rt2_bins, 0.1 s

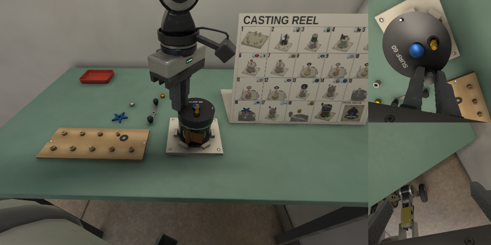R 400 -357 1075, 0 0 -100, 0 -100 0, 110. L 380 146 978, 0 0 -100, -96 30 0, 16. Base. Head 22 45. Camera 115 30 1203, 65 26 -71, 37 -93 0

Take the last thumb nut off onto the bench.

0 128 128 128 128 128 128 0 128 128 128 128 128 140 255 128 128 128 128 128
